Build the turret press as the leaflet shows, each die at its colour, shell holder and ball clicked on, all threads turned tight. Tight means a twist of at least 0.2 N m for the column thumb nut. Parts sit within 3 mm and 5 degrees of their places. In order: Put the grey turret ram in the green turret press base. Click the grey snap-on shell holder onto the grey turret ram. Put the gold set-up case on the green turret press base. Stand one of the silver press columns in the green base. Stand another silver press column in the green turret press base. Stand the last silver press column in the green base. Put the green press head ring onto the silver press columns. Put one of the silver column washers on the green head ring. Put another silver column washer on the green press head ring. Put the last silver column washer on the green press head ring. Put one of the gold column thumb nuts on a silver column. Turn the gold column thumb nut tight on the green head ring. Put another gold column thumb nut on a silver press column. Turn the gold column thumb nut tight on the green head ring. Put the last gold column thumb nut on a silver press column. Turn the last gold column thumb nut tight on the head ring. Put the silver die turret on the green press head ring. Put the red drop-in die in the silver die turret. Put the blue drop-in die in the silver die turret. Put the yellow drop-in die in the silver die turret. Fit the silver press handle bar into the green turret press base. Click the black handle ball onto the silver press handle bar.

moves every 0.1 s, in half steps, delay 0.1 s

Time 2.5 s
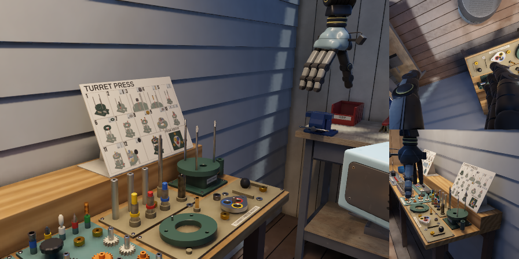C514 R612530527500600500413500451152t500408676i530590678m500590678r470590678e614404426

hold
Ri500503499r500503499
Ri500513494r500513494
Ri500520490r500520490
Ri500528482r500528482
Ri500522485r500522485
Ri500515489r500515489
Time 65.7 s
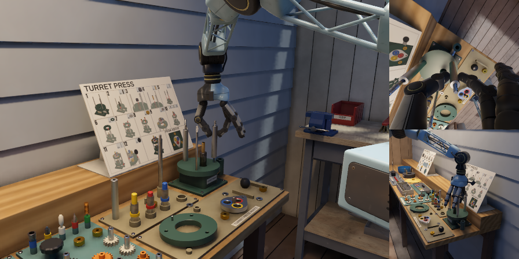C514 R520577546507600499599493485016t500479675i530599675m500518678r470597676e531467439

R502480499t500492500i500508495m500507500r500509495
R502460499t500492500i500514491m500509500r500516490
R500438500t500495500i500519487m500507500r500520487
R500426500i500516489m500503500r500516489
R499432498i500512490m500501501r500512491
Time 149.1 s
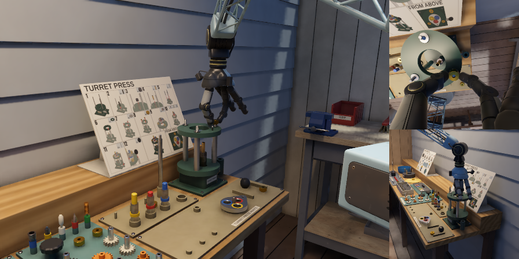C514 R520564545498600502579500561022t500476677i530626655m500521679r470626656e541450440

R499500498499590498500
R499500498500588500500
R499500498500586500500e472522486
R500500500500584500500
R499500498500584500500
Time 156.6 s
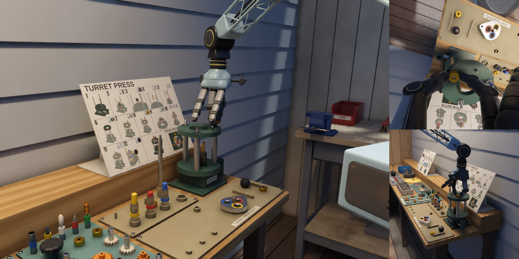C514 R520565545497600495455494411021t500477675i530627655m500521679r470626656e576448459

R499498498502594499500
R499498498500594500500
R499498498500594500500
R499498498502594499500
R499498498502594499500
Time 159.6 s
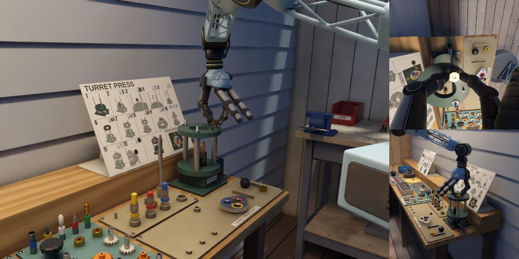C514 R520565546503600496568495427021t500478675i530627655m500522679r470626656e531464438

R499498496498572501500e490516497
R499498496498554501500
R499498496500528500500
hold
hold
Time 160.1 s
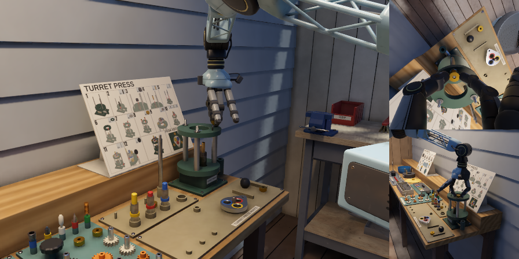C514 R520565546501600495525495403021t500477675i530627655m500522679r470626656e529467438

Rt500500501m500491497
R499498496501494502500m500496499
R499498496501482502500t500500499m500501500
R499500498498468501500t500501499
R499502498498448501500t500501499m500502500
R499500498500428500500
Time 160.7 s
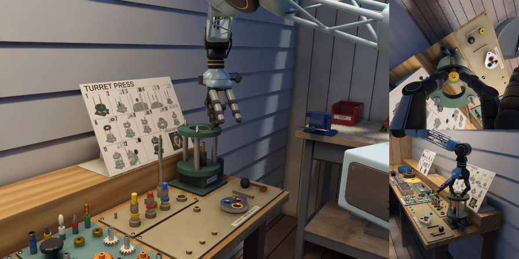C514 R520565545501600495537495407024t500475676i530627655m500522679r470626656e530466437

R500500497500416500500t500499500m500503500
R500500497500412500500t500494500i500499500m500507500
R503500500500410500500t500492500i500499501r500499501e506482495
R502498499500410500500i500499501m500504499
R498498501500412500500t500497500m500501499
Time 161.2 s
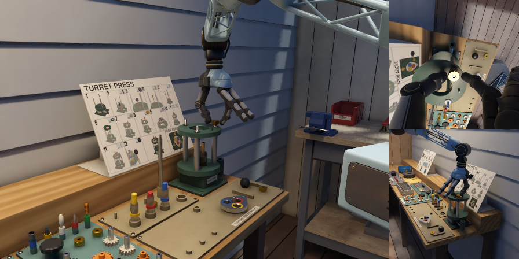C514 R520565545504600497591495458034t500471675i530624658m500528679r470626656e532462438

R500500500500412500500t500501500m500499499
R502500499500412500500
R499500498500410500500
R500498500501410502500e517474500
R503500500501412502500
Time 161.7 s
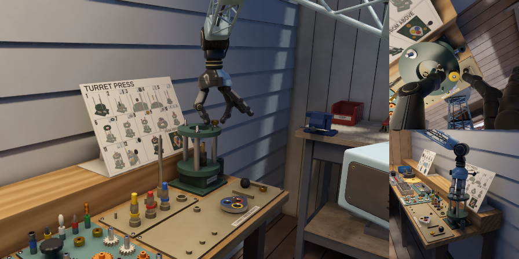C514 R520565545505600501592495540036t500469675i530625657m500529678r470625656e537455438

R502498499500412500500
R499498498500412500500
R501498502500412500500
R502500499500410500500
R502500499500410500500
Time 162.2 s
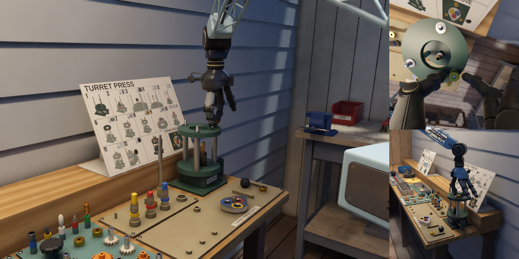C514 R520565545502600505532495595036t500469675i530625657m500529678r470625656e543449440

R500500500500412500500
R500500500500412500500e532486516
R501498502500412500500
R502500499498410501500
R502500499498410501500
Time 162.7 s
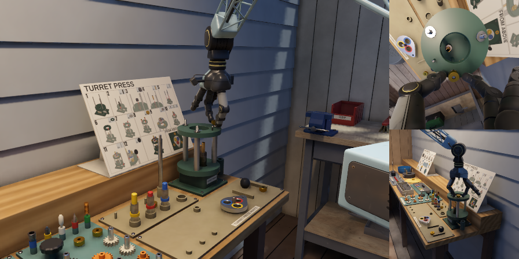C514 R520565545498600505451495587036t500469675i530625657m500529678r470625656e553444444

R501500502500412500500i500499500
R500498500500412500500e531500519
R500500500498410501500
R501500502498408501500i500501499
R503500500500408500500
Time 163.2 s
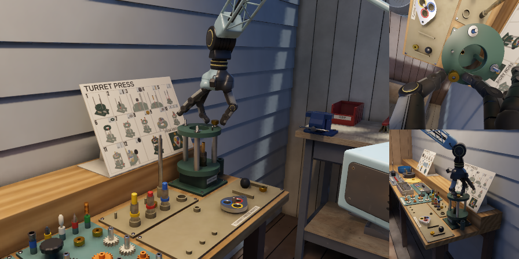C514 R519565545495600501402495521036t500469675i530624657m500529678r470625656e563443449

R500500500500408500500
R500500500498408501500
R501500502498408501500e524512520
R501502502500408500500
R499500498500408500500
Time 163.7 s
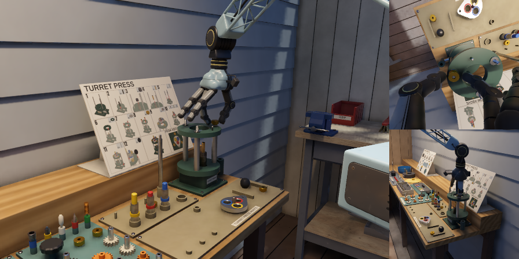C514 R520565545496600497421495438036t500469675i530625656m500529678r470625656e571445455

R499500498500408500500
R503500500498410501500
R500500500498420501500
R500500500500436500500
R499500498500462500500
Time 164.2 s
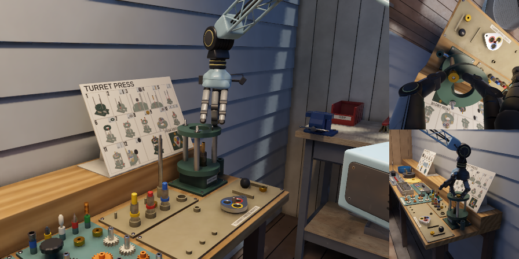C514 R520565545499600495493495400036t500469675i530625656m500529678r470625656e577449459

hold
hold
hold
hold
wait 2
R497500500
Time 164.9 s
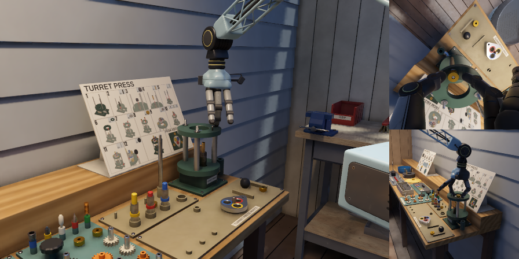C514 R520565545500600495510495401036t500469675i530625656m500529678r470625656e578449460

hold
R500500500
hold
Rt500508500i500502499m500494501r500501499
Rm500491499
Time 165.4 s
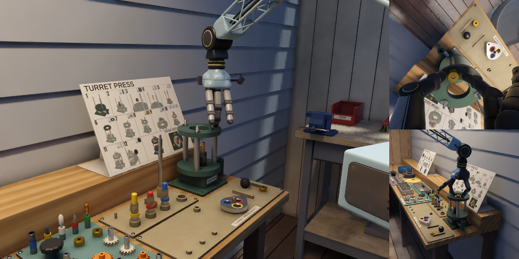C514 R520565545500600495510495401036t500470675i530625656m500529678r470625656e578449460

Rm500490499
Rt500505501m500489498
Rt500507500m500490498
Rt500509499m500489497
Rt500511498
Rt500513497
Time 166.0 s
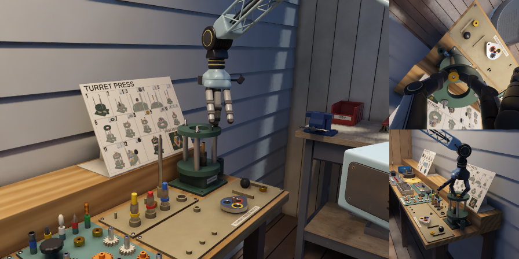C514 R520565545500600495510495401022t500475677i530627655m500520678r470626656e578449460

Rt500514495
Rt500515493
R500502497
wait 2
R500500497500522500500
R500500497500548500500
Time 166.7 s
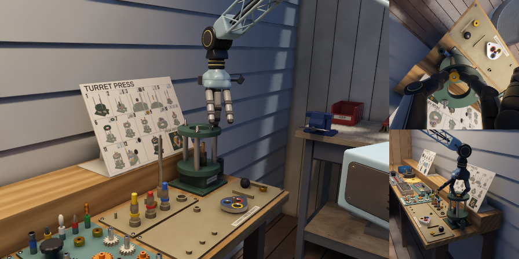C514 R520565546500600495510495401021t500477676i530627655m500521679r470626656e578449460

R499500496500570500500
R499500496500586500500
R499500496500594500500e473484480
R499500496500594500500
R499500496500594500500
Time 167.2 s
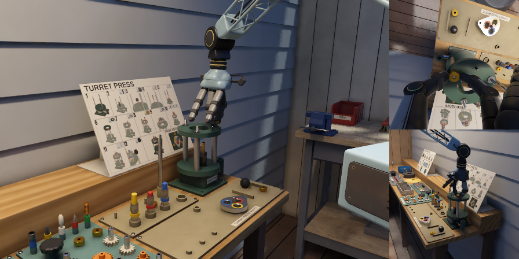C514 R520565546496600496447495415021t500477676i530627655m500522679r470626656e574447457

R498500497500594500500
R498500497500594500500
R498500497499594498500
R498498497499594498500
R496500498502594499500
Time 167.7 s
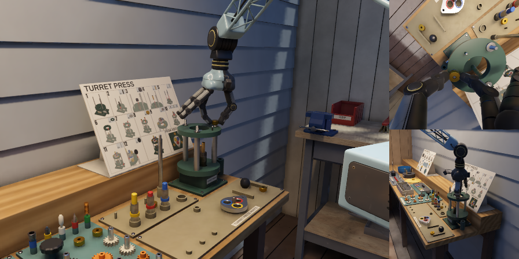C514 R520565545494600499401494486021t500478676i530627655m500522679r470626656e567444452

R496498498502594499500e457496472
R496498498500592500500
R497500500500590500500
R497498500500590500500
R496498501500590497500
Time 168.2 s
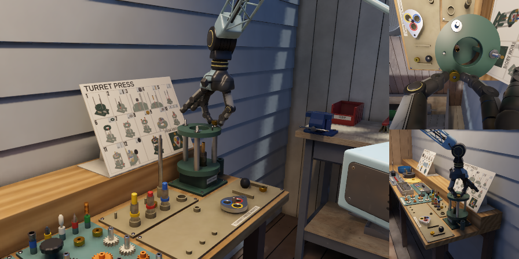C514 R520565545496600503425494566021t500478675i530627655m500522679r470626656e557443446

R496498501500590497500
R497498500500590500500e456516477
R498498501500590500500
R498498501500590500500
R498498501500590500500
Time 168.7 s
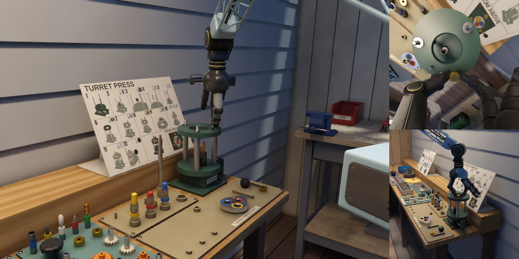C514 R520565545500600505499495600021t500478675i530627655m500522679r470626656e547447441

R498498501500590500500
R498498501500590500500
R500498503499590498500
R501498502499588498500
R501498502500586500500e472528493
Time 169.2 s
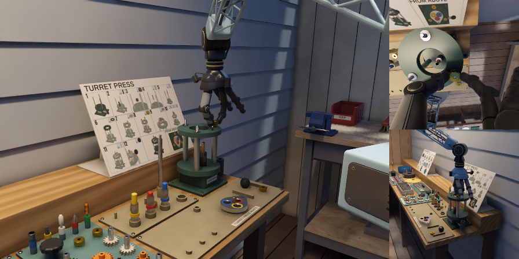C514 R520565545503600503569496573021t500478675i530627655m500522679r470626656e539453438

R500498500500586500500
R500498500500586500500
R502498499500586500500
R502498499500586500500
R502498499500586500500
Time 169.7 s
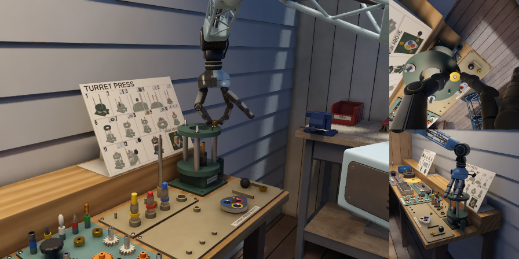C514 R519565545505600499600495492021t500478675i530627655m500523679r470626656e533460437

R502498499500586500500
R503498498500588500500e489520498
R503498498500588500500
R502498496500584500500
R502498496498572501500
